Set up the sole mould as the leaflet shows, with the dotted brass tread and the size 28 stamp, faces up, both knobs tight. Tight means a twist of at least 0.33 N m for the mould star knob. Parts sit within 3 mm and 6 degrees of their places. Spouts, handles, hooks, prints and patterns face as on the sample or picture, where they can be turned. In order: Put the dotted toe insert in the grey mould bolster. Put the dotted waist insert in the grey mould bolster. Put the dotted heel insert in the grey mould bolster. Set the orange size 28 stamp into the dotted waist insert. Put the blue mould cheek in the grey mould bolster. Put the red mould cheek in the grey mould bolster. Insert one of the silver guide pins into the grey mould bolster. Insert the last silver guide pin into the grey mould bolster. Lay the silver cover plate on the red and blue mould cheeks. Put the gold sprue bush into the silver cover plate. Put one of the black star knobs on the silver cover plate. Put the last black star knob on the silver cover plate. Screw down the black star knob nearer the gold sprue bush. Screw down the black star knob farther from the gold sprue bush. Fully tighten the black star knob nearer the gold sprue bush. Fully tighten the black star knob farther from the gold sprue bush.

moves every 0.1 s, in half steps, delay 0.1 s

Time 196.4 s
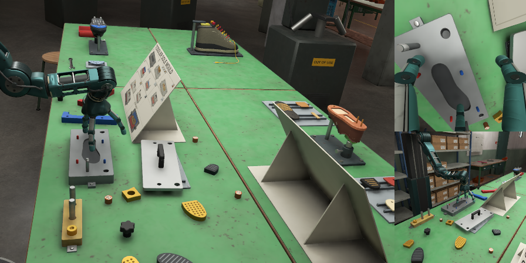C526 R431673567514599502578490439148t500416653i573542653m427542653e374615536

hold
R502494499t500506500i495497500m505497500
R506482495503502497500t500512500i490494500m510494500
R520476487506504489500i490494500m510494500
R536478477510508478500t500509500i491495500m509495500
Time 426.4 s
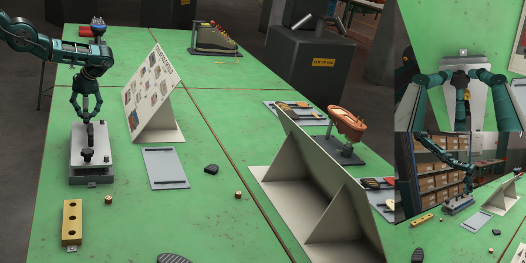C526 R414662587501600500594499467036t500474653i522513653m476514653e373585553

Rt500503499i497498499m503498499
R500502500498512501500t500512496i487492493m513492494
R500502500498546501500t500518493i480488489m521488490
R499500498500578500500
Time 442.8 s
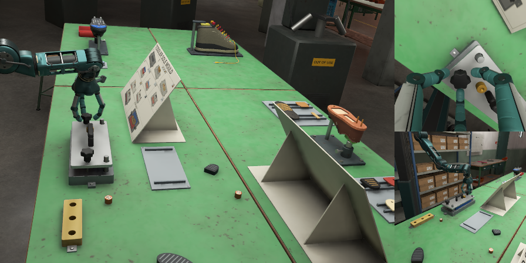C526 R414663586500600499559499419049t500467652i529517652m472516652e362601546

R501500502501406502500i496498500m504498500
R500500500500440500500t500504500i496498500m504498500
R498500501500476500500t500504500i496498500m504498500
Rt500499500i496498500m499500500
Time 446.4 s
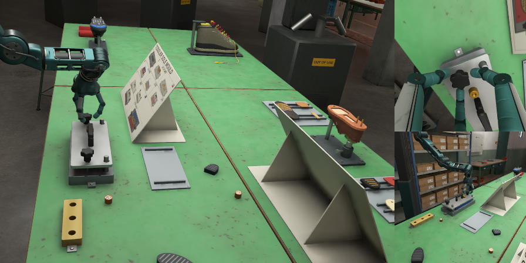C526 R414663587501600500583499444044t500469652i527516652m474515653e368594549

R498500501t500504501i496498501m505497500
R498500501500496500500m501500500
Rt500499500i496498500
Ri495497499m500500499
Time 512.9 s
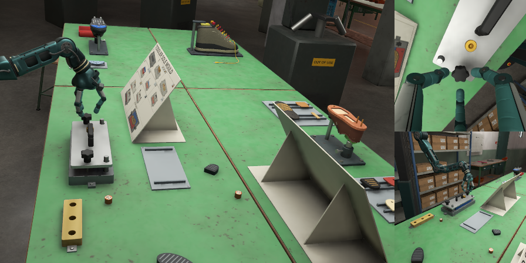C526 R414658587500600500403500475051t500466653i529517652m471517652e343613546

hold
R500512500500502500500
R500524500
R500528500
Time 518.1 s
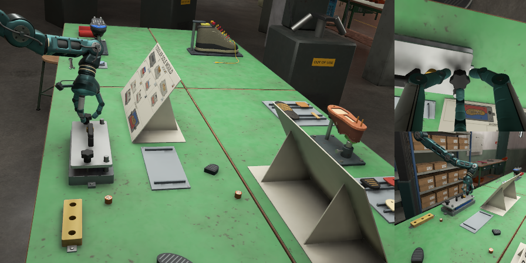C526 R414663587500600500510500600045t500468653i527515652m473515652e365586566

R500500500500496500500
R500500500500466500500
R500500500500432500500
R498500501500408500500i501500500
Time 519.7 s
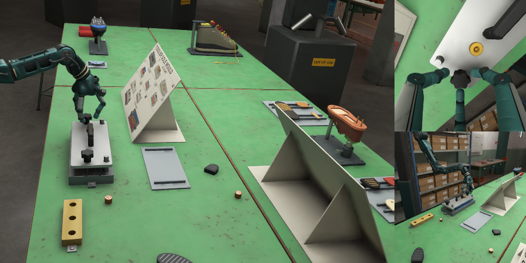C526 R414663586500600500407500463049t500467653i529516652m471516652e343614544

Rt500508498i492495498m508495498
Rt500506500i496498500m504498500
Ri497498501
Rt500503501i498499501m502499501
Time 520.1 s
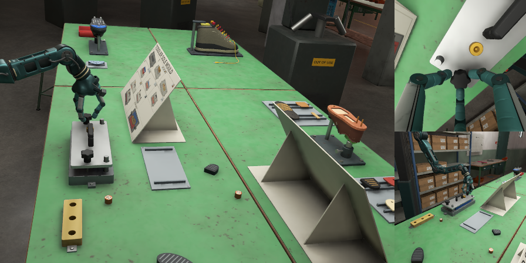C526 R414663586500600500407500464038t500473652i524514652m476514651e343614544

Rt500505500i497498500
Rt500505500i496498500m504498500
Rt500501500i499500500m504498500
Rt500504498i496497498m504498498
Rt500513495i485491493m514492494
Rt500517492i480488489m519489490
Ri481489490m518490491
R498500501500524500500
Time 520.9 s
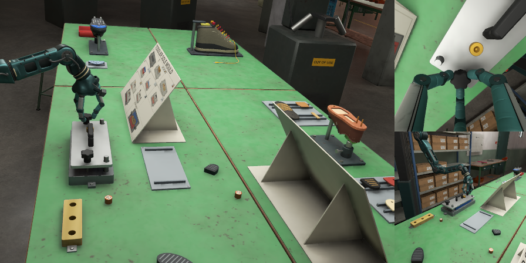C526 R414663586500600500407500464031t500477652i521512652m479512652e343614544

R497500499500568500500
R498500501501600502500i482489491
R498500501500612500500t500518492i479488489m520488489
R498500501497590499500t500520491i477486487m522487487
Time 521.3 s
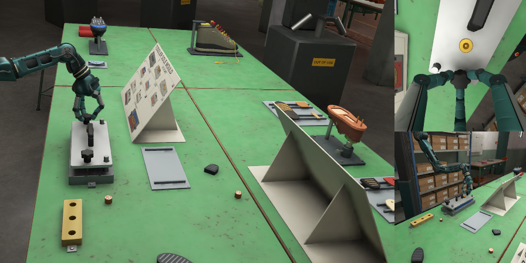C526 R414663586499600501400499505031t500477652i521512652m479512652e344612548

R498500501497546499500t500522489i475485485m525486485
hold
Rt500519491i478487487m521488488
Rt500515493i482489491m517490491
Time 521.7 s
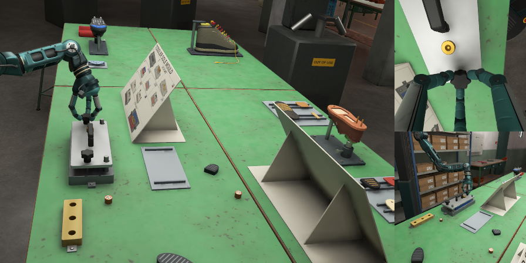C526 R414664586500600500410500544031t500477652i521512652m479512651e347609553

R498498501501524502500i482489491
R498500501501568502500i482489491
R498500501500600500500t500517493i481488491m518489491
R499500503500612500500t500519492i478487489m521488489
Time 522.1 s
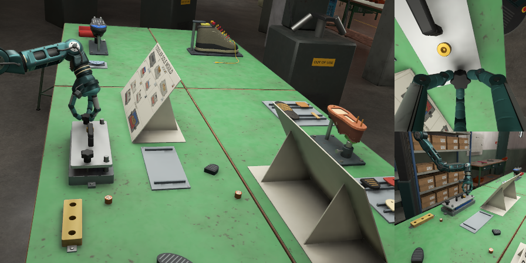C526 R414664586499600500422499563031t500477652i521512652m479512652e349606556

R498498501500590500500t500521490i476485486m523486486
R498498501498546501500t500522490i475485485m524486486
Ri475485485
Rt500516493i482488490m518489491
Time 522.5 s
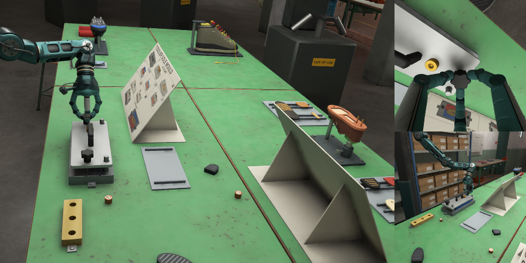C526 R414664586500600500472500596031t500477652i521512652m479512651e358596562

Ri481488490
R499500503502518499500t500519491i478486487m522487488
R499500503502550499500t500522489i475485485m525485485
R499500503500570500500i475485485m524485485
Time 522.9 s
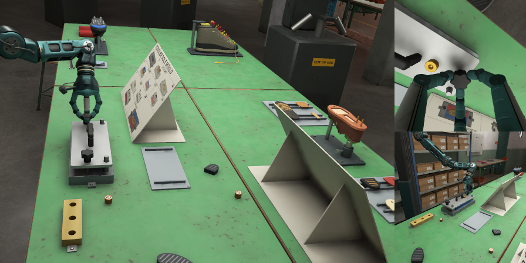C526 R414664586500600500477500597031t500477652i521512652m479512652e359595563

R499498503501552502500i475485485
R499498503501522502500t500519491i478486487m522487487
R499498503500504500500t500517492i480487489m519488489
Rt500519491i478486487m522487488
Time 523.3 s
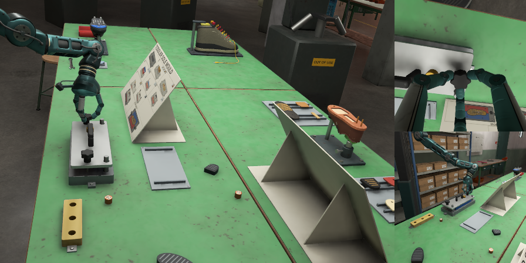C526 R414664586500600500512500599031t500477652i521512652m479512651e366585566

Rt500517493i481488490m519489490
Rt500507498i492495497m508495497
Rt500499500i501500500m499500500
Rt500499500
Rt500498500i501501500m499501500
Rt500498499i502501499m499501499
Rt500495499i504503500m496502500
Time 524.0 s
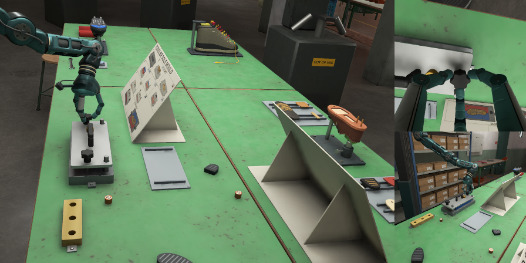C526 R414663586500600500512500599036t500474653i523513652m477513652e366584566

Rt500493499i505503500m494504500
Rt500494500i505503501m495503501
Rt500497500
R502500499500496500500
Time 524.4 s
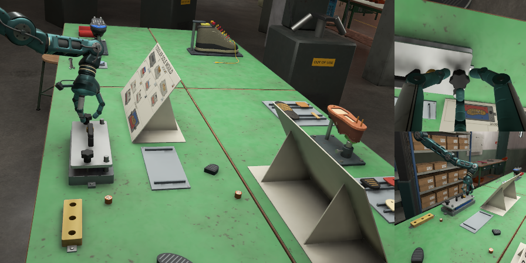C526 R414663587500600500512500599047t500467652i527516652m473516652e366584566

R502500499500470500500
R500500500500438500500
R496502500500418500500
R497500499500408500500
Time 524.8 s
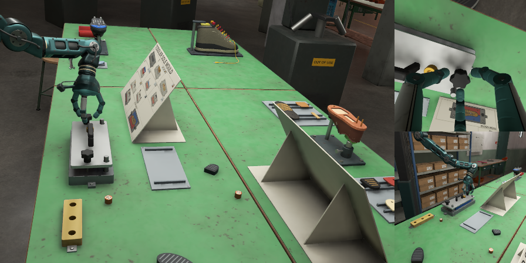C526 R414663587500600500489500599049t500467652i528516653m472516653e362591564

R499500498500402500500
R499500498499402498500
R499500498499424498500
R500500500500462500500
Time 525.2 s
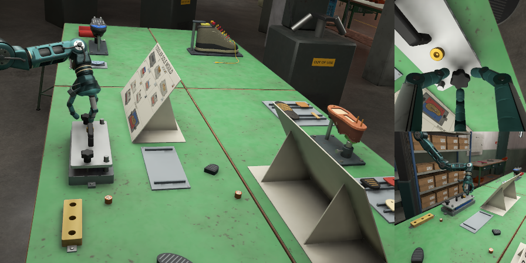C526 R414663587500600500428500569049t500467652i528516653m472516653e350605557

R500500500500490500500
R500500500
Ri498499499m501499499
R500500500t500506499i491495497m508495497
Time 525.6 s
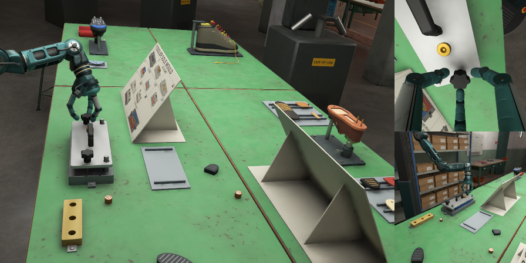C526 R414663586500600500417500556049t500467652i528516653m472516653e348607555

Rt500501501i499499500m501499500
Rt500504499i494497498m506497498
Rt500510497i488493496m513493496
Rt500504500i498499501m502499501
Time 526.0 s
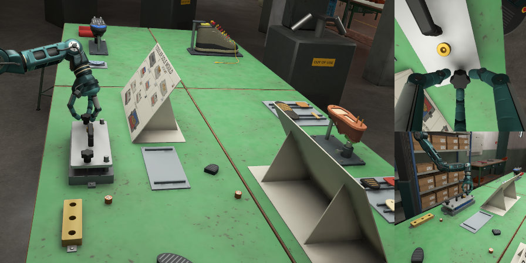C526 R414663586500600500417500556041t500469652i524514651m475514651e348607555

Ri504502502m496502502
Rt500501500i497498499m503498499
R500502500t500510496i485492493m514492493
Rt500519491i474485486m526485486
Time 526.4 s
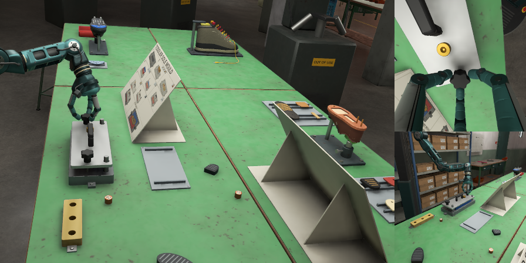C526 R414663586500600500417500556037t500473652i523513652m477513652e348607555

R500500500500508500500t500519491i475486486m525486486
R500500500500546500500t500518492m524486487
R501500502500586500500
R501500502500608500500
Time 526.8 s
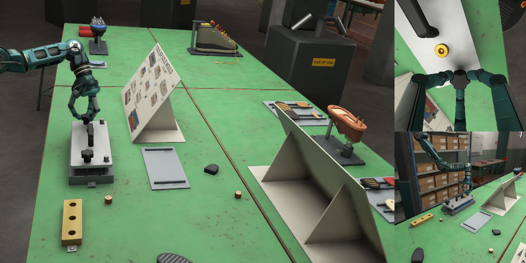C526 R414664586500600500426500567031t500476651i520512651m480512651e350605556

R500500500500604500500
R500498500500566500500
R500498500500526500500
hold
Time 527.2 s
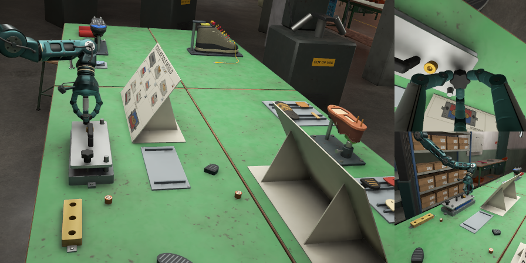C526 R414664586500600500483500599031t500476651i520512651m480512651e360593563

hold
hold
hold
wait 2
R500500500500528500500
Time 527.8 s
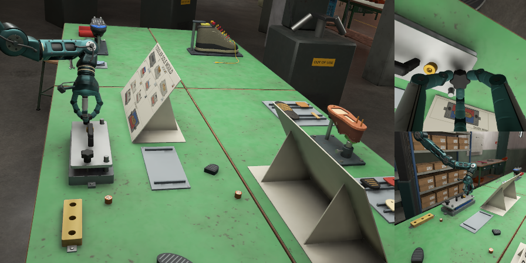C526 R414664586500600500485500599031t500476651i520512651m480512651e360593564

R500500500500550500500
R500500500500538500500
hold
R500498500500504500500
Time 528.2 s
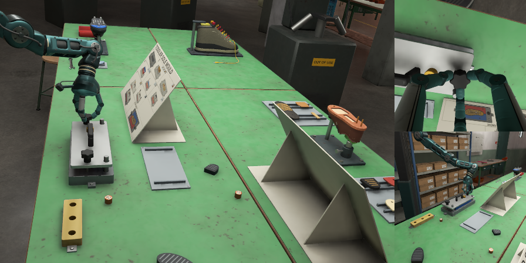C526 R414664586501600500509500600031t500476651i520512651m480512651e365586566

hold
hold
Rt500514495i482489491m518489491
Rt500505499i494496498m506496498
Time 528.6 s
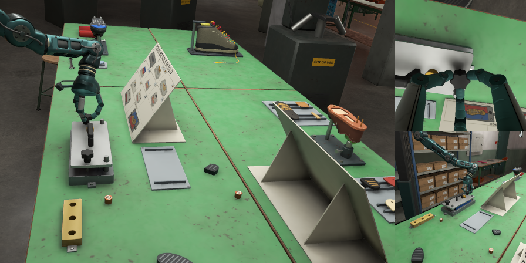C526 R414664586501600500511500599031t500476651i520512651m480512651e366585566

Rt500499500i501500500m499500500
hold
Rt500498499i501501499m499501499
Rt500498499i501501499m499501499
Rt500496500i503502500m497502500
Rt500497500
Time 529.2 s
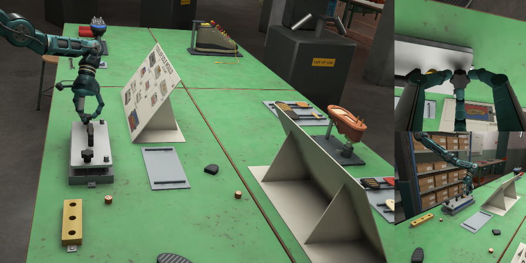C526 R414663587501600500511500599036t500473651i523513651m477513651e366585566

Ri503502501m496502501
Rt500498501i503502501m497502501
R500500500501494502500t500498501i503502501m497502501
R500502500501462502500
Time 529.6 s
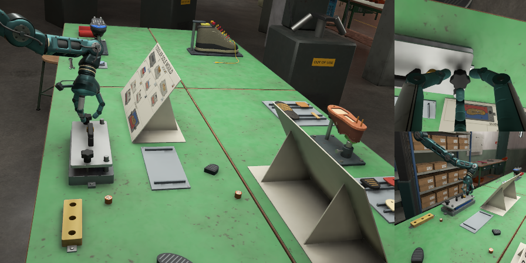C526 R414663586500600500510500599044t500469651i526515652m474515652e366585566

R500502500500430500500t500498501
R497500499499410498500m499501500
R498498501499398498500
R497500499500392500500
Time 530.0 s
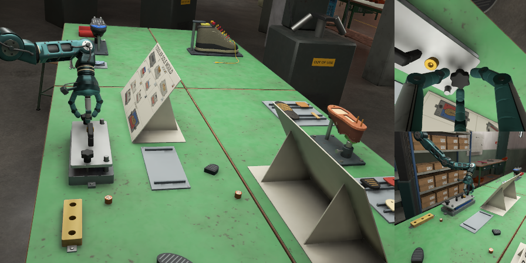C526 R414664587500600501459499591048t500467652i528516652m472516652e357597562

R497500499500390500500
R499500498500390500500
R502500499500390500500
R502500499500390500500
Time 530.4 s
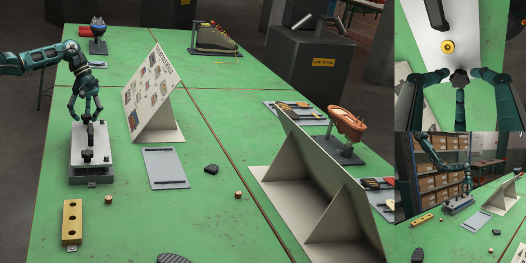C526 R414664587499600500405499532048t500467653i528516652m472516652e347609553

R499500498501390497500
R501500497501414497500
R502500499501458497500
hold
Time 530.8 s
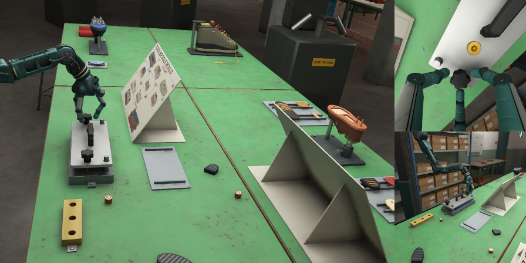C526 R414663587500600500407500464049t500467653i528516652m471516652e342614545

R500500500
Rt500502500i498499500m502499500
Rt500508498i491495497m509495497
Rt500504500i497498500m504498500
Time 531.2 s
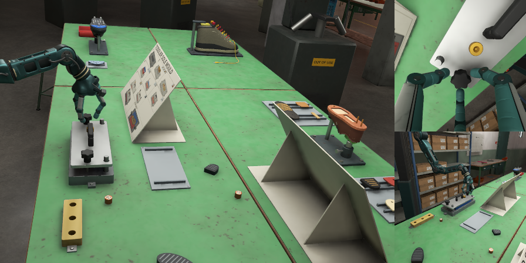C526 R414663587500600500407500464047t500468652i527516652m472516652e342614544

Rt500504500i497498500m503498500
Rt500503501i503502502m501499502
Rt500504500m503499501
Rt500505500m503498500
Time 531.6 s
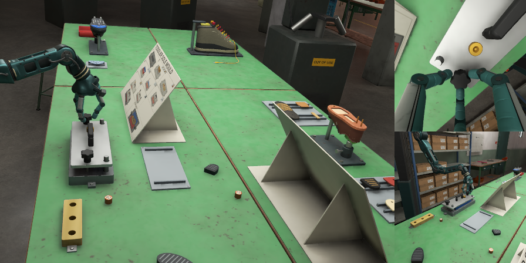C526 R414663586500600500407500464037t500474652i524514652m477513652e342614544

Rt500502500m505497500
Rt500503499i495497498m505497498
Rt500508496i488493495m511493495
R499500498500506500500t500510496i486492495m513493494
R499500498499544503500t500511495i488493495m513492493
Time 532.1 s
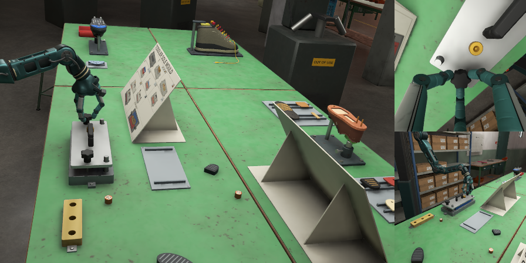C526 R414664587500600500406500465032t500476652i523513651m479512652e342614545

R499500498499588503500t500513495i486492494m516491492
R497500499500608500500t500515493i484491492m518489490
R497500499499606498500t500517492i481489490m521488488
R497500499499568498500t500516493i483490491m519488489
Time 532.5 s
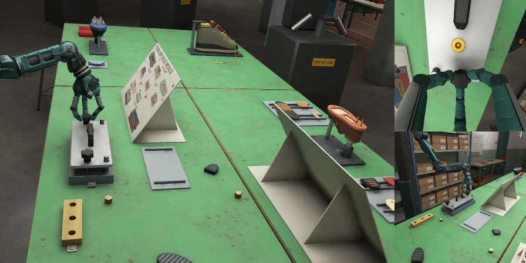C526 R414664587500600501403500525031t500477652i522513651m480512652e344611549

R498498501t500517492i481489490m522487487
Rt500519491i478487489m524485486
Rt500520490i477486487m525485484
R497498499500508500500
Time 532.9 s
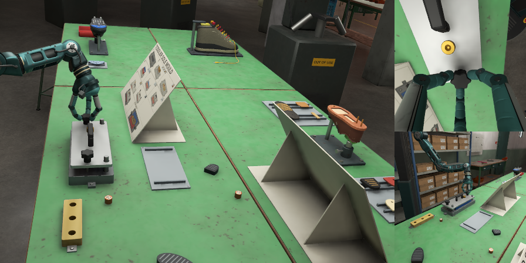C526 R414664587500600500410500544031t500477652i522512651m480512652e346609553

R498500501501548502500m525485485
R498500501501588502500
R498498501500608500500m524484485
R498498501498606501500m524484485
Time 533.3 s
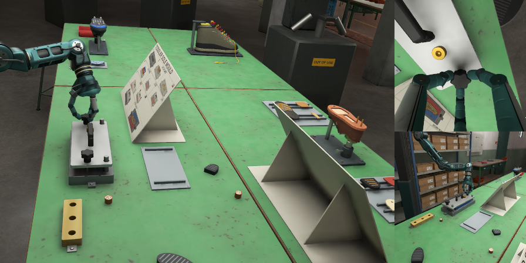C526 R414664586500600501436499577031t500477652i522512651m480512652e351605557

R498498501498568501500m524484485
R498498501500526500500m524484485
Rm524484485
Rm524484485
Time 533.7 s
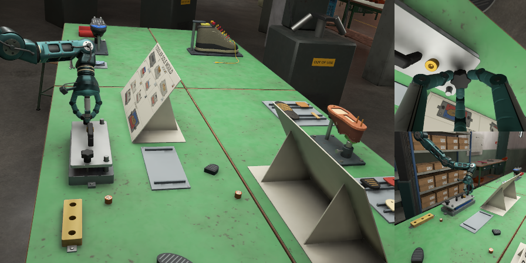C526 R414664586500600500471500596031t500477652i522512651m480512652e358596562

R498498501500508500500m524484484
R498498501501538502500m524484484
R498498501501568502500m524484485
R498498501500560500500m524483485
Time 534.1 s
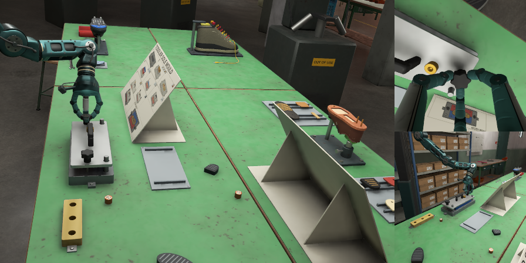C526 R414664586500600500488500599031t500477652i522512651m480512652e360593563

R498498501500530500500m524483485
Ri477486488m524483485
Ri477486488m524483485
Rt500518492i480487489m522485487
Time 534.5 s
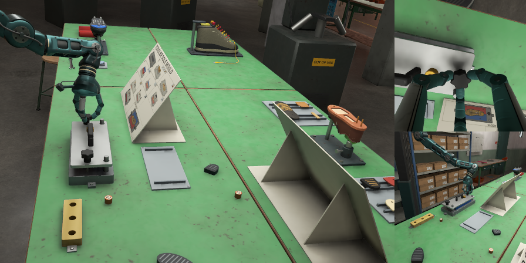C526 R414664586500600500507500600031t500477652i522513651m480512652e365586566

Rt500508497i490494496m510493495
Rt500499500i499500500m500500501
Rt500499500i501500500m499500500
Rt500499500i501501500m499501500
R498500501t500499499i502501499m499501499
Rt500497499i503502499m497502499
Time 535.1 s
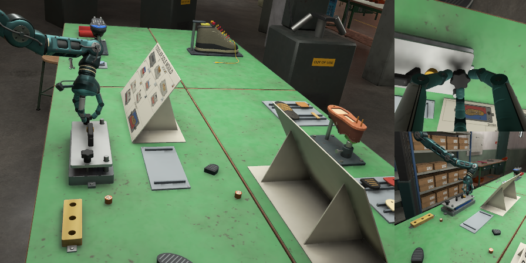C526 R414664586500600500508500600036t500474652i523513652m478513653e365586566

Rt500494500i506503501m493504500
Rt500493500i504502501
Rt500496500m496502500
Rt500498500m499501500
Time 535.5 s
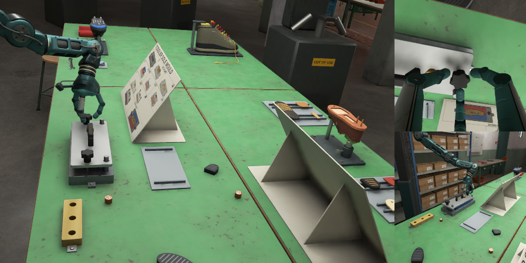C526 R414664587500600500508500600048t500467652i528516652m472516652e365586566

R500500500500474500500
R500500500500436500500t500500501
R498502501500410500500i501501501
R497500499500400500500
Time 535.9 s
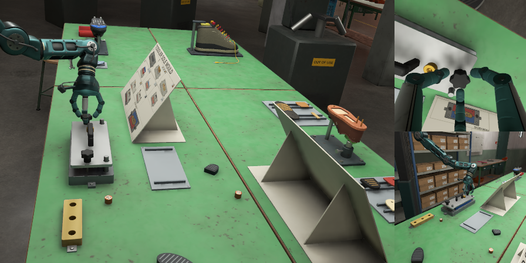C526 R414664587499600501469499595049t500467652i528516652m471516652e358596562

R499500498499396498500
R499500498499394498500
R499498498499414498500
R501498497500454500500
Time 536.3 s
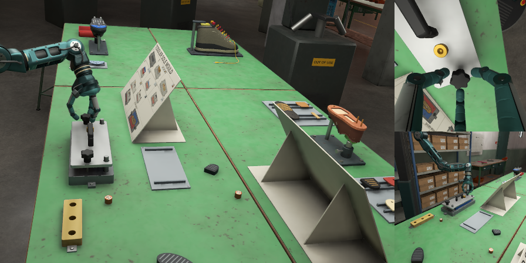C526 R414664587500600500417500556050t500467653i529517653m471516652e349606556

hold
hold
Rt500502500i497499499m501500500
Rt500507498i491495497m507496498
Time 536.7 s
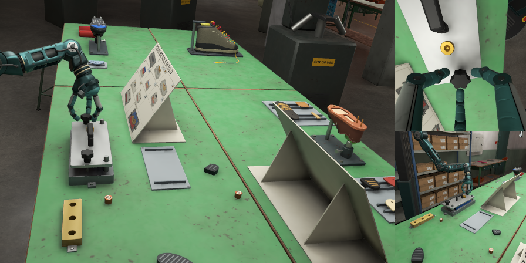C526 R414663586500600500411500546050t500467653i529517653m471516652e347608553

Rt500505500i495497500m503498501
Rt500505500i496498500m503498500
Rt500503501i498499501m502499501
Rt500504500i496498500m504498500
